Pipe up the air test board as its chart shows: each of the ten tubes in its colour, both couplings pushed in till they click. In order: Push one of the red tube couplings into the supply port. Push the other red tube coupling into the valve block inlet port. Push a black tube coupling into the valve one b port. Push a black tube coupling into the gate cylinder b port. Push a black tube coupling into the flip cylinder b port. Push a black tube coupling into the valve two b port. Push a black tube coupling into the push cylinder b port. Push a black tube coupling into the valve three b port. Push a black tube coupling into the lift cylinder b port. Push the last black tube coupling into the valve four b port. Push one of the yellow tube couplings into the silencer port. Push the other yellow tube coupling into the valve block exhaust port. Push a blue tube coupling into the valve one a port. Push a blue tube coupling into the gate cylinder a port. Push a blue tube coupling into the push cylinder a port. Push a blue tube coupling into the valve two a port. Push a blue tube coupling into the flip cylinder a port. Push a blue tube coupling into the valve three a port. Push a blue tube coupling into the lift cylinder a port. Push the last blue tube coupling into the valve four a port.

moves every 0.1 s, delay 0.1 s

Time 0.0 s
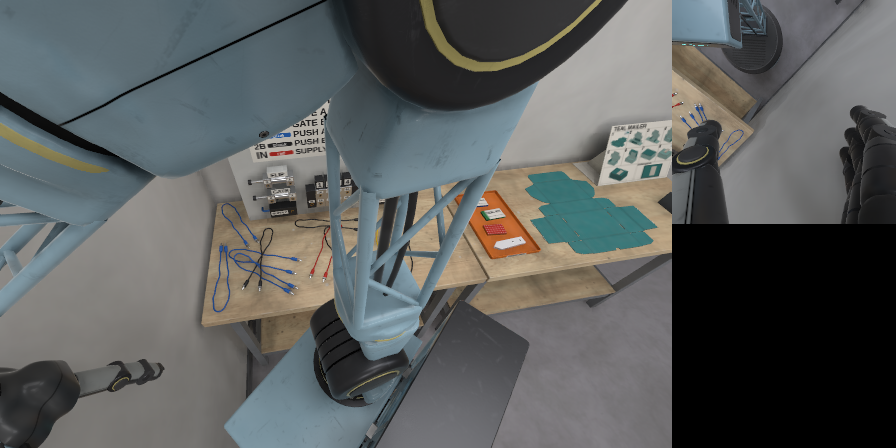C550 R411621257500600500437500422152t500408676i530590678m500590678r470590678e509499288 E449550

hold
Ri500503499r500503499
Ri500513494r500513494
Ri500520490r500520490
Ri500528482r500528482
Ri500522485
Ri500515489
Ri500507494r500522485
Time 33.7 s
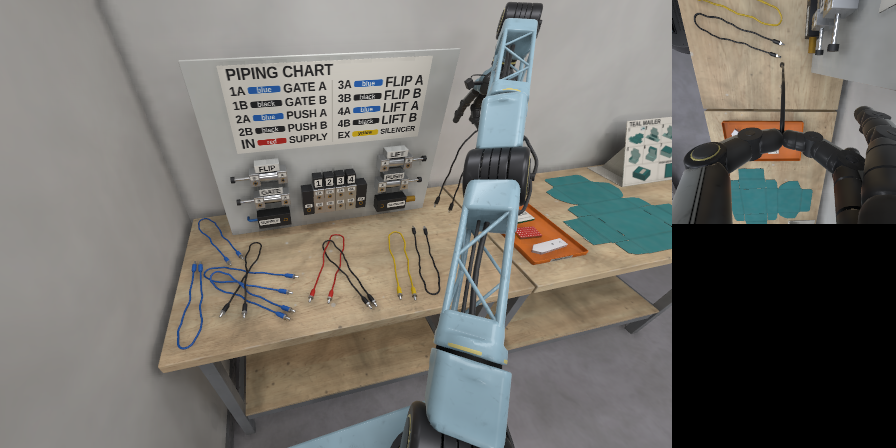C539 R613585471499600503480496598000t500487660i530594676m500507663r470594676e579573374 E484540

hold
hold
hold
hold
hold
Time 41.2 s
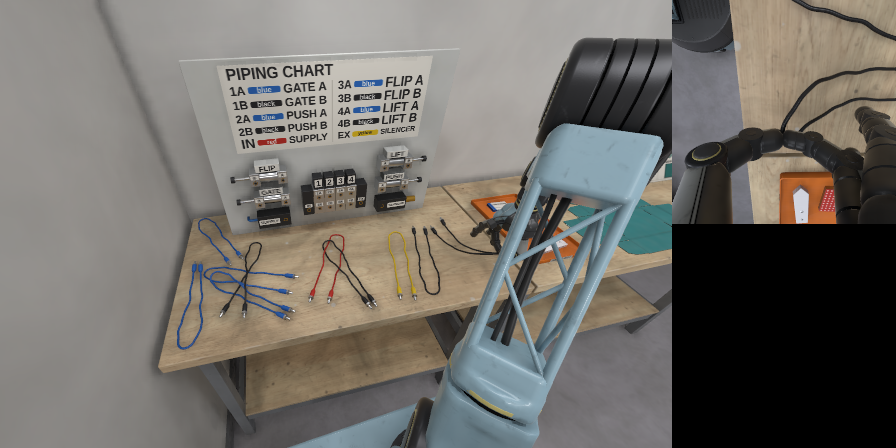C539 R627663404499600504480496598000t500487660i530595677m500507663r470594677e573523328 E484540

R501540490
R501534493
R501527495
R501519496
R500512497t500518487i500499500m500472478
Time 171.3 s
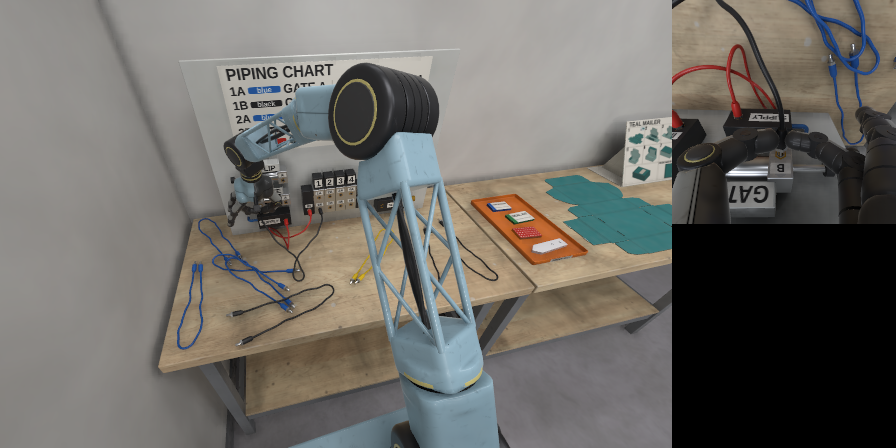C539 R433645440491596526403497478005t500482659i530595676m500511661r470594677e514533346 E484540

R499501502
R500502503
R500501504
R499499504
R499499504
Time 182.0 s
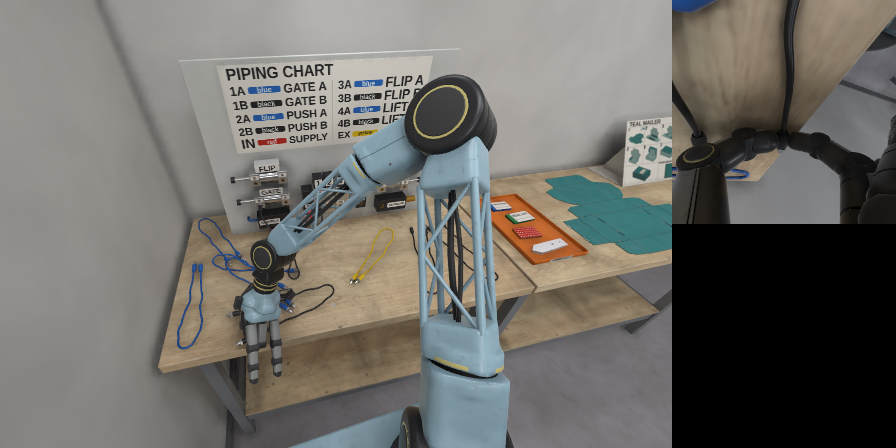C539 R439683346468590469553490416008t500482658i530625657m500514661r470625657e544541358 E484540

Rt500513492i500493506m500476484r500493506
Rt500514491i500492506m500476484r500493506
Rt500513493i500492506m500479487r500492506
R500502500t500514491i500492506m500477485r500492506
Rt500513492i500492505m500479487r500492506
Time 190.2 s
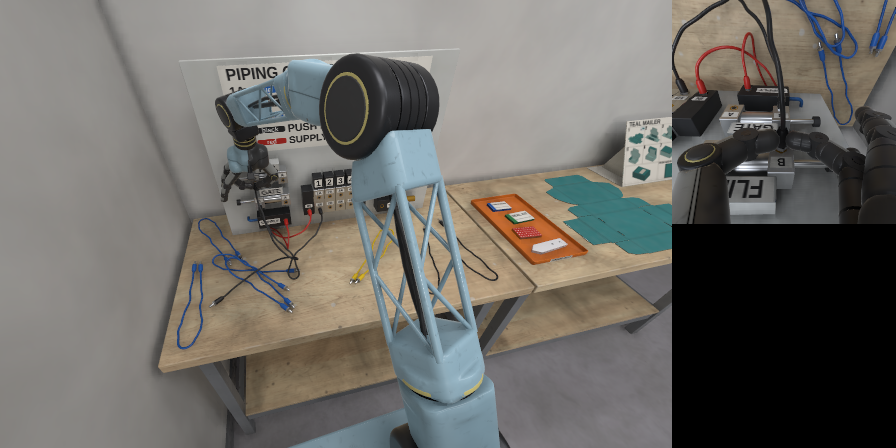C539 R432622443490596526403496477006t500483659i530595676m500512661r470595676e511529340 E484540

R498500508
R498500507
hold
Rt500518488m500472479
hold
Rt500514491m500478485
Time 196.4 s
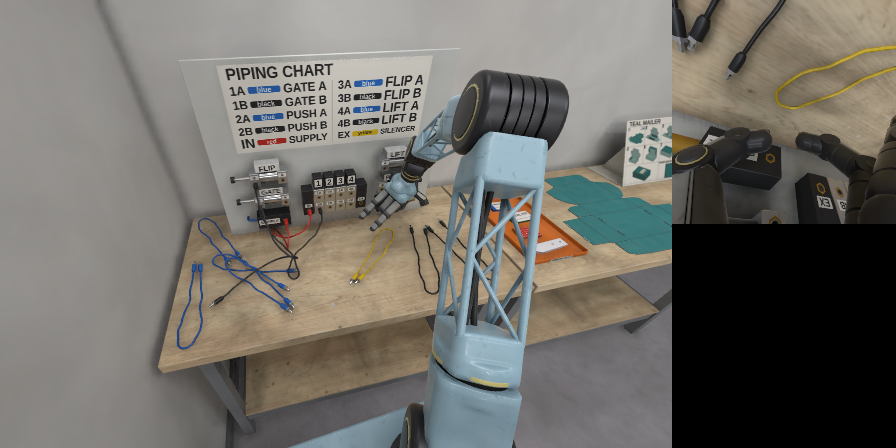C539 R549663461480597517422495438025t500474658i530625657m500523660r470625657e558536351 E484540

hold
hold
R502507499498500503500t500502500m500499500
R505515498496500506500m500498499
R507526498495500508500t500506497i500497502m500491496r500495504
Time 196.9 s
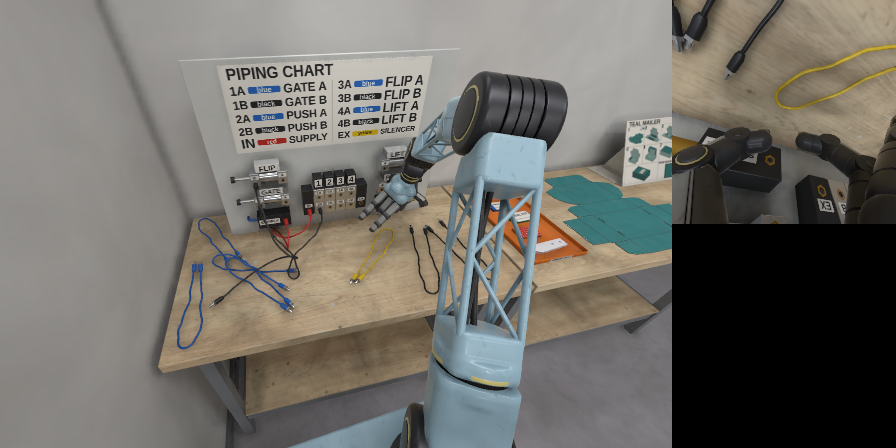C539 R550665461478596515422492438024t500475658i530625657m500523660r470625657e562538353 E484540

R506532499494500508500t500502500i500500499m500498500r500499500
R502530501495500506500t500503499i500499501m500495499r500498502
R498525504t500499501i500502498m500502502r500503498
R497516504500500501500t500499501
R497509503500500501500
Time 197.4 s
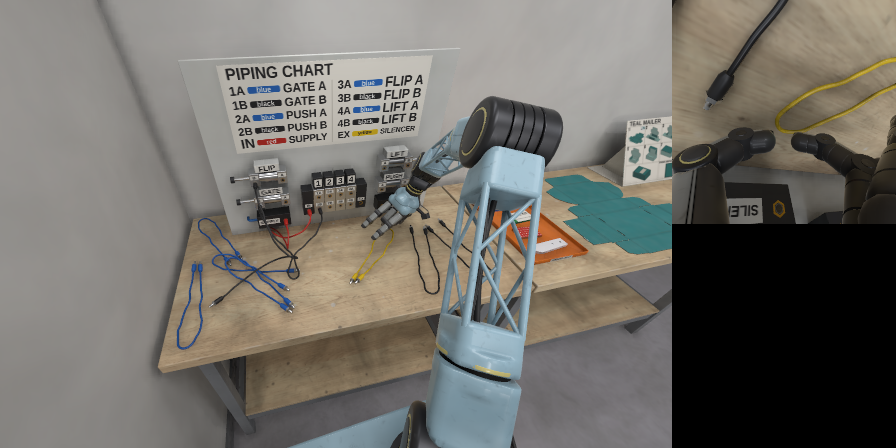C539 R551680461468595508423479439017t500478657i530624658m500518659r470624657e568549361 E484540

R499506502i500504496
R499504502t500502500i500505496m500499500
R499502501t500505500m500496500
R499501500
R500501500t500504500m500496500
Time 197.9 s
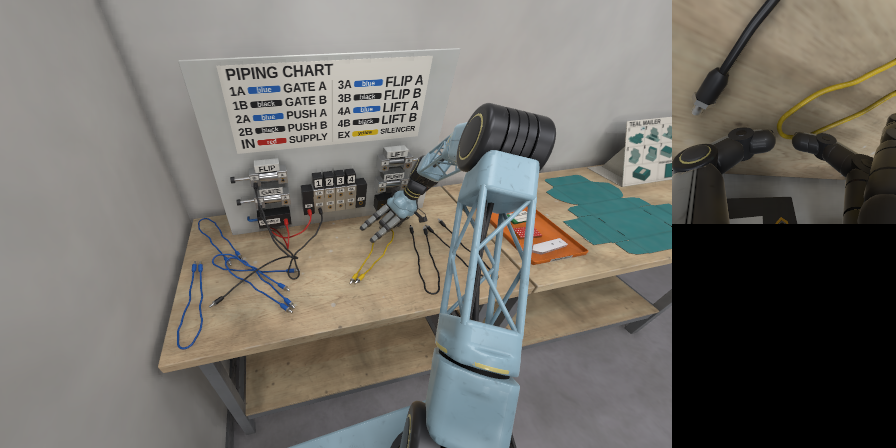C539 R550682462468594508423479439014t500480658i530624658m500518659r470625657e569550362 E484540

R500501500t500504500m500496500
Rm500496500
Rt500503500m500496501
R500501500t500504500m500496501
Rt500504500m500495500
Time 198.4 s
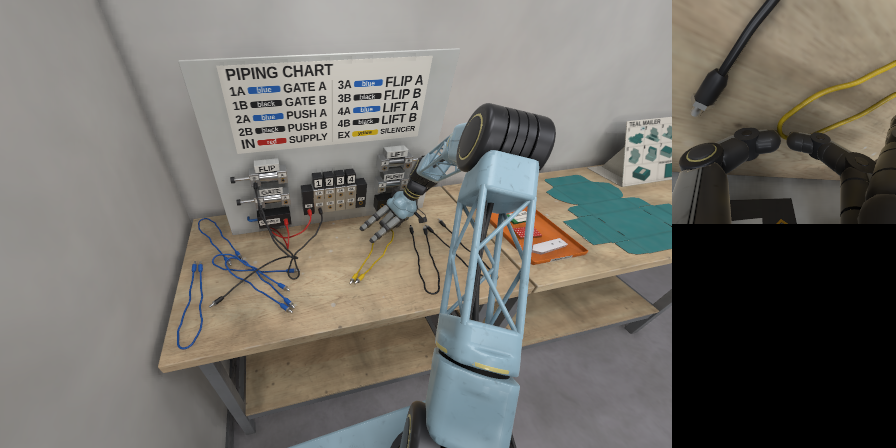C539 R550683462468594508423479439004t500484658i530625657m500512660r470625657e569550362 E484540

Rt500504500m500495500
Rt500504500m500495500
Rt500504500m500495500
R500500499t500500499m500498499
R499499499t500506496i500498502m500489493r500498502
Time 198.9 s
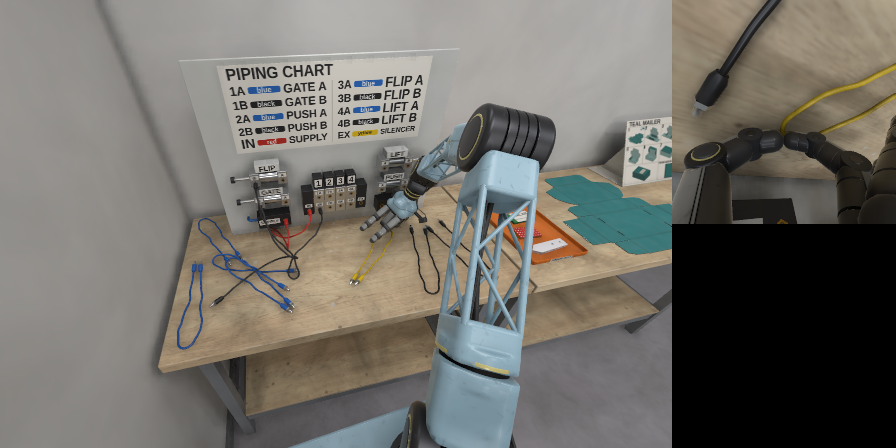C539 R550683462468594508423479439000t500488659i530625657m500509662r470625657e569550362 E484540

R500496497t500513491i500495505m500479485r500495504
R501492496t500518488i500492506m500472479r500491507
R502484492499500499500i500492507r500492507
R502477488498499499500i500492506r500492506
R503468484498499498500t500518487i500492506r500492506
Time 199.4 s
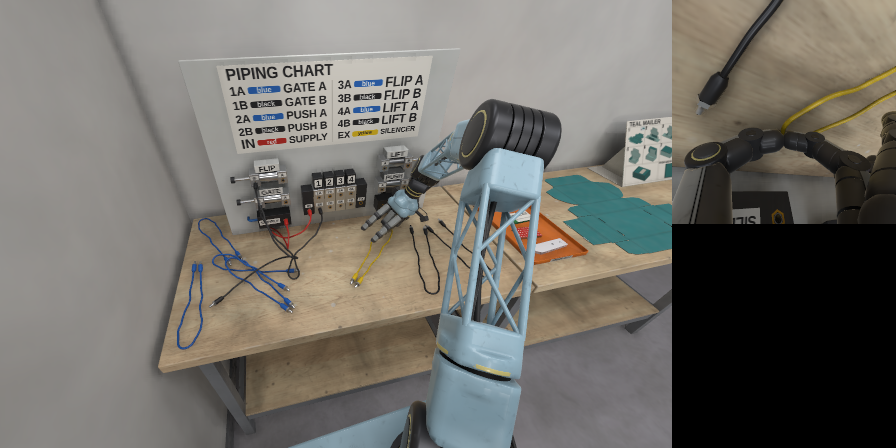C539 R550678459468595507423479439000t500488659i530617663m500508661r470616664e568545358 E484540

R504464483497499498500i500492506m500472478r500492505
R503465483497499498500i500492505r500492505
R502470486497499498500i500493504r500492505
R502478490i500497502r500492505e491488490
R501486494498500499500i500496502e493493495
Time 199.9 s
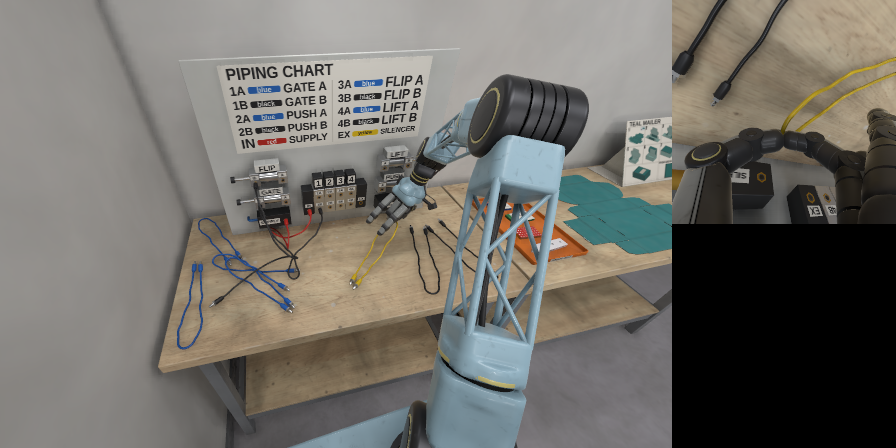C539 R552660451472596503424480439000t500488659i530605672m500507661r470604672e564535349 E484540

R500494497i500495502
Ri500497501
Ri500496502
Ri500495502
hold
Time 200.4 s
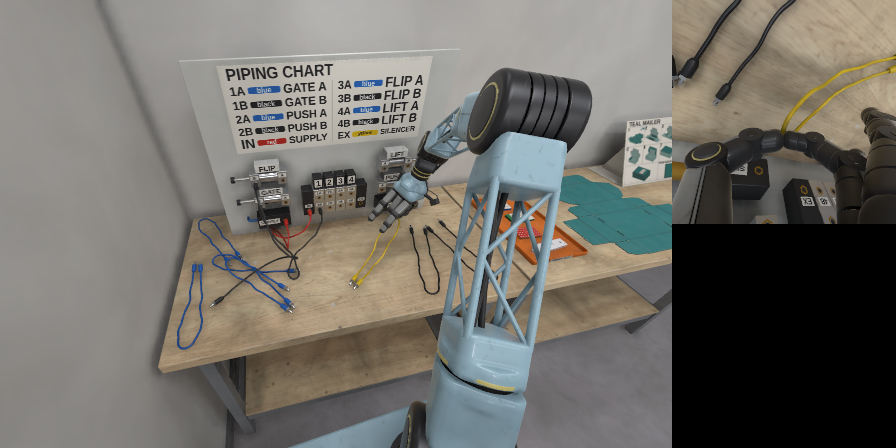C539 R553658450472596502423479439000t500488659i530600674m500507661r470600675e564534348 E484540

R500497499
R499494499i500498501
R498489498499499499500
R497484497498499499500
R495477496498500499500
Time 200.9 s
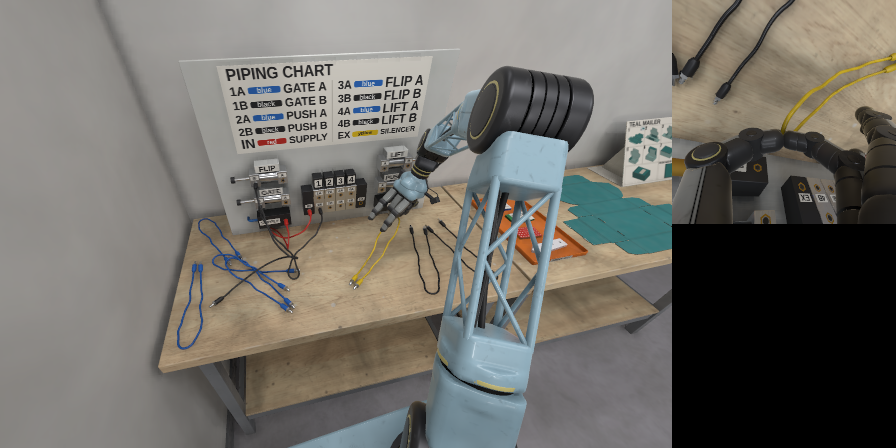C539 R552655449473596501424479439000t500488659i530595676m500507661r470600675e562533346 E484540

R494471495498500499500
R492466494497499498500
R491461494497499498500
R490456493497499497500
R488451492496499497500
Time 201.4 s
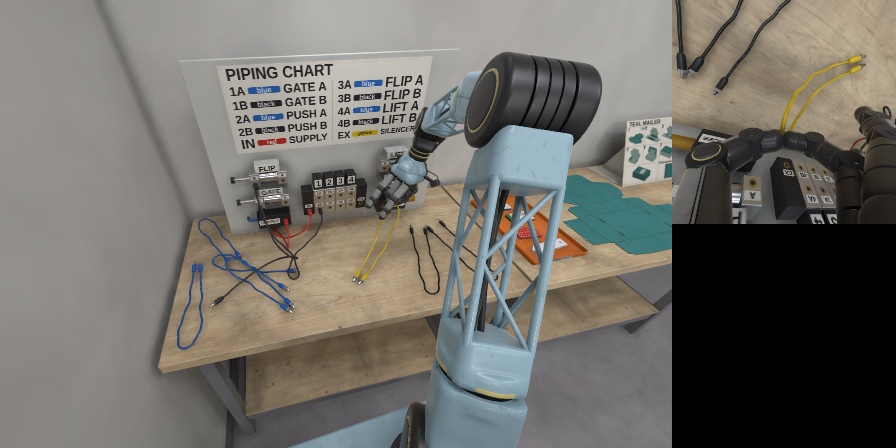C539 R548637446476597497423479439000t500488659i530595676m500507661r470600675e557526340 E484540

R486448493496499498500
R487448494496499498500
R489448495496499498500t500519487
R488448496496499498500
R487451494497500498500
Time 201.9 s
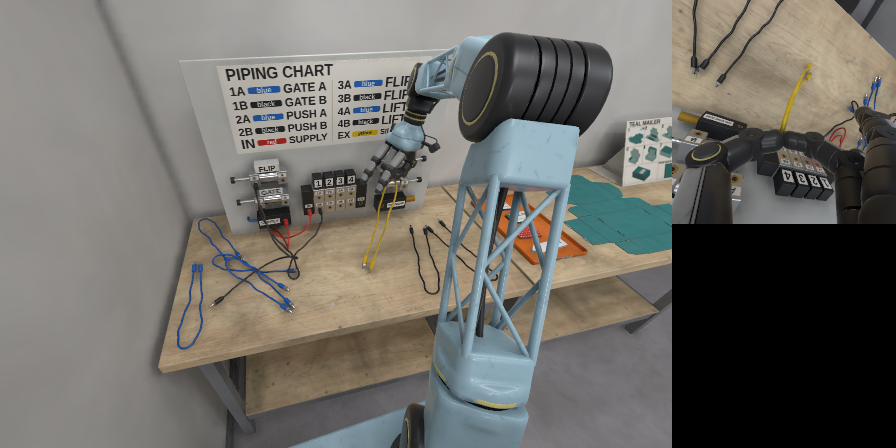C539 R542608442481598490424479439000t500488659i530595676m500507661r470600675e552522334 E484540

R485454492498501498500m500472478
R482460490499501498500m500474481
R479466488499502498500
R476472485499503499500
R473477481500504499500t500509495i500505498m500487492r500503498
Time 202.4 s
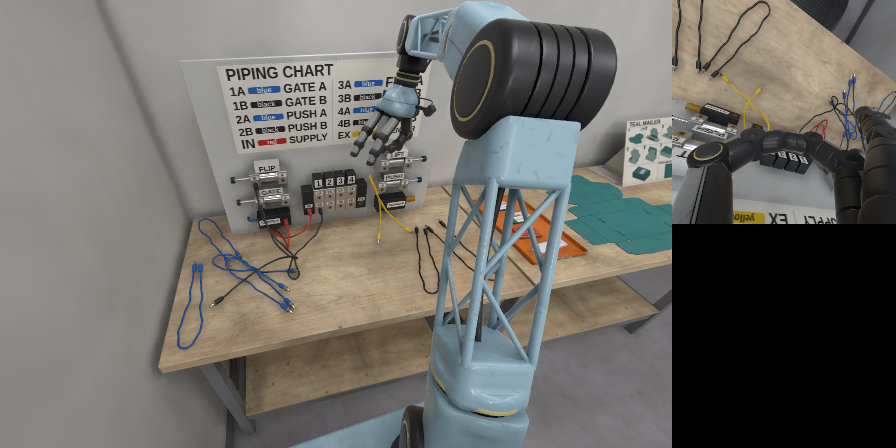C539 R532586436484598489421481441000t500490658i530595676m500506660r470600675e546518327 E484540

R469484478501505498500i500508496m500488492r500505497
R464489475501505498500t500510494i500509495m500486491r500505496
R460494472501506498500t500512492m500482488r500503498
R458498469501507498500t500514491i500502499m500480486r500500499
R456500468501507497500t500513491r500498501
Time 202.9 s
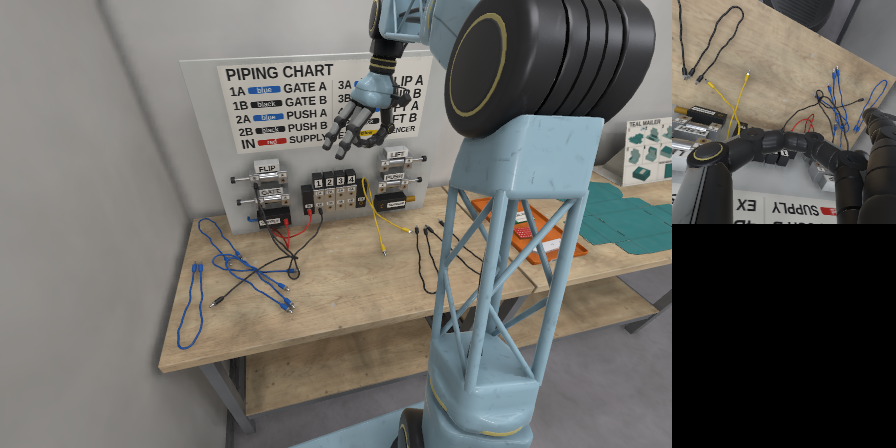C539 R513580423487599492415485450000t500490658i530604672m500507660r470604671e539511312 E484540

R455500468501507497500t500513491i500498501
R455500469501507497500t500514491m500479486r500498501
R456500469502507498500t500514490i500498501m500478485r500498501
R457502469501506498500i500498501m500479485r500498501
R460503471501506498500t500514491
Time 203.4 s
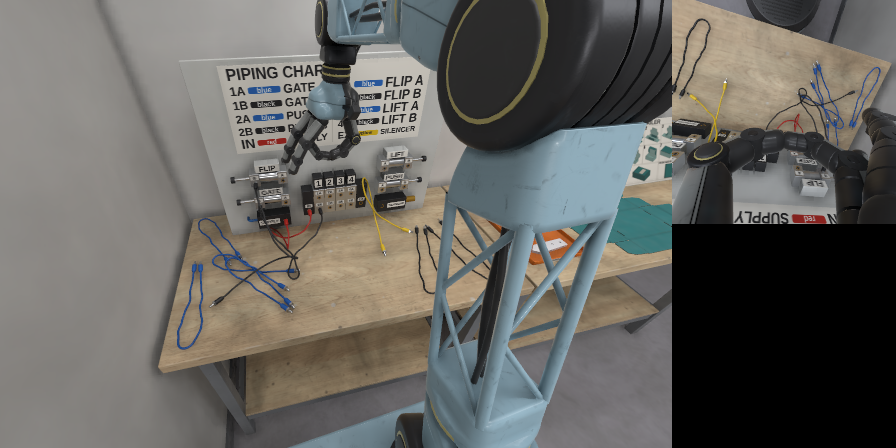C539 R489580406492600497408491462000t500490658i530602673m500507660r470601673e534506298 E484540

R464507475501506498500m500478485
R468510477500505498500t500515490i500499501m500477484r500498501
R474514481500504499500i500499501m500478484
R478517485500503499500t500514490i500499501m500478485
R484520488500502499500
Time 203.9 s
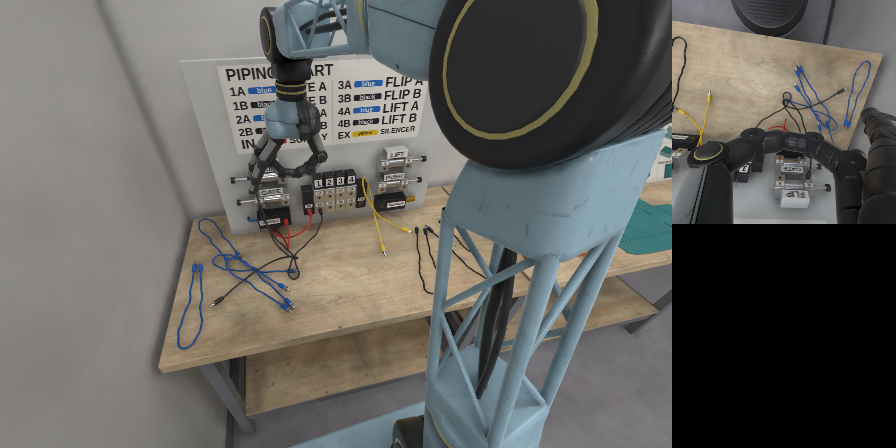C539 R472586393496600498404495471000t500490658i530600674m500507660r470600674e531506294 E484540

R489523492500502500500t500515490i500499500
R498526497i500499500m500477484
R507526500r500499501
R515525503500500500500
R521524505
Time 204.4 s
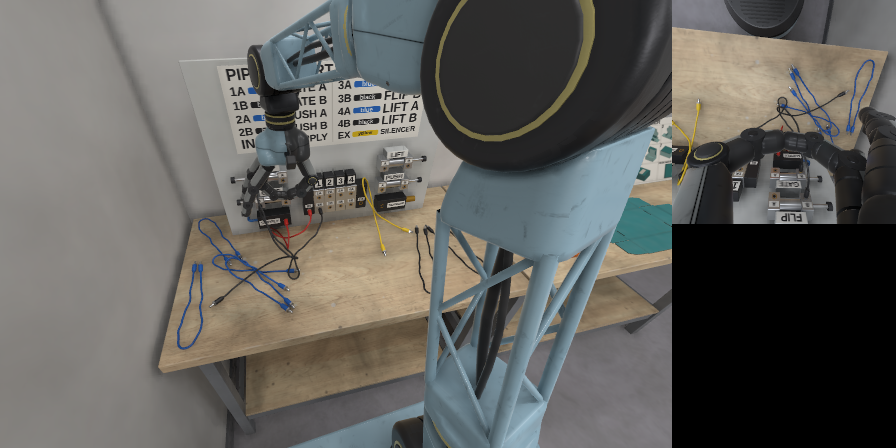C539 R470599390496600498404496473000t500490658i530599674m500507660r470599674e531506295 E484540

R527521507
R532519509
R538518510
R542517511
R545517512
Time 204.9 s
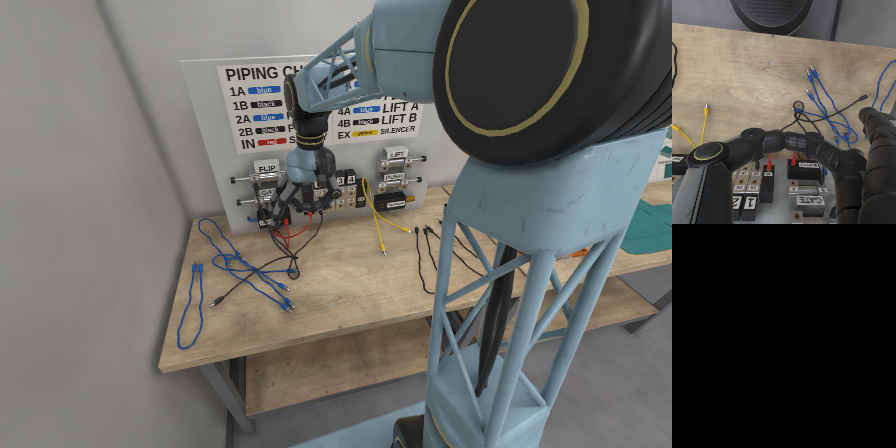C539 R487611395496600498404496473000t500490658i530599674m500507660r470599675e534506295 E484540

R547519512
R547521513
R545522512
R530515508
R512505503
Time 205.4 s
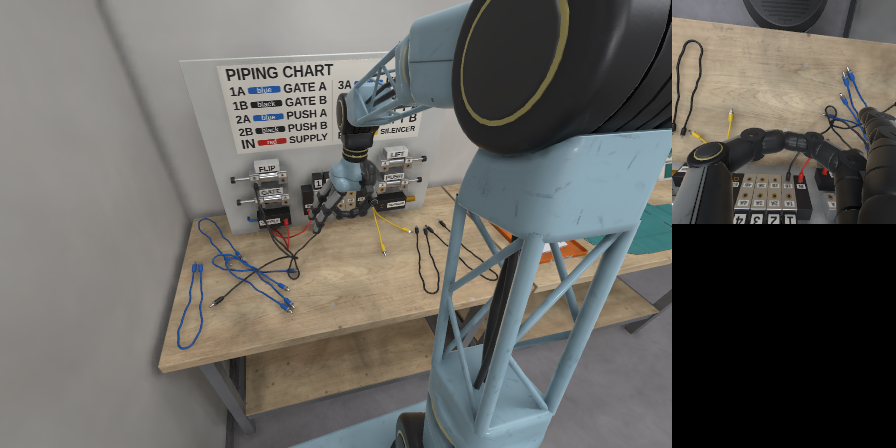C539 R511622402496600498404496473000t500490658i530599674m500507660r470598675e537507300 E484540

hold
hold
R517513505
R534527509
R541536511
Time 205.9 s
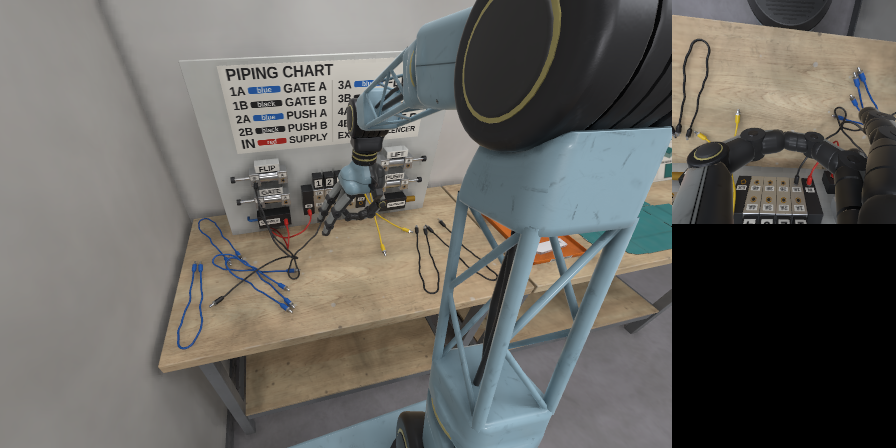C539 R518626404497600499404496473000t500490658i530599674m500507660r470598675e539507303 E484540

R538537510
R534538509
R532539508
R528541507
R524542506
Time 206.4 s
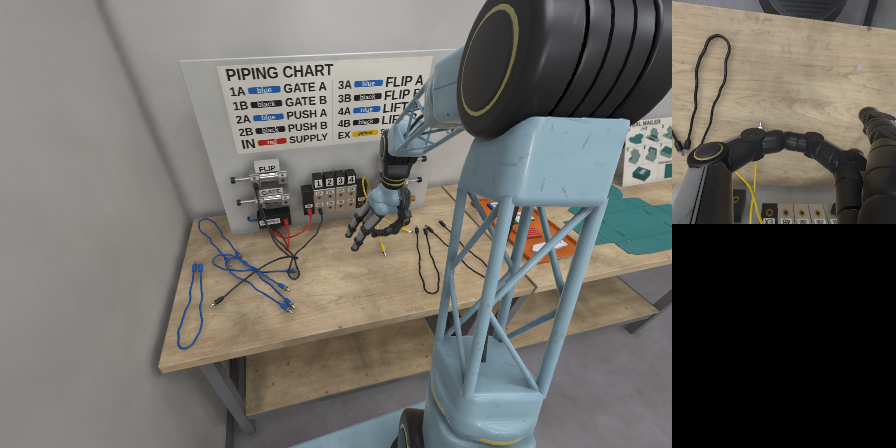C539 R537647409496600498404496473000t500490658i530599674m500507660r470598675e544512317 E484540

R520542505
R518541505
R515538504
R512534503
R509529502
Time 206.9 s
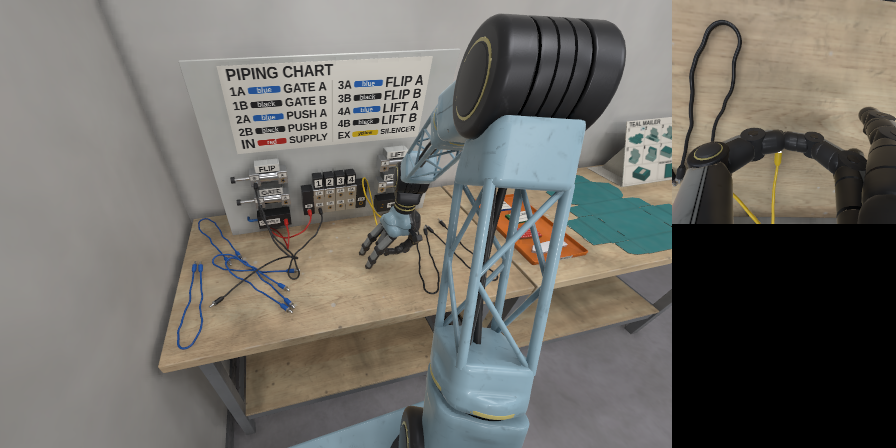C539 R547669412496600498404496473000t500490658i530599674m500507660r470598675e549520331 E484540

R506524501
R504519500
R503515500
R503511500
R502507501t500514491m500478485
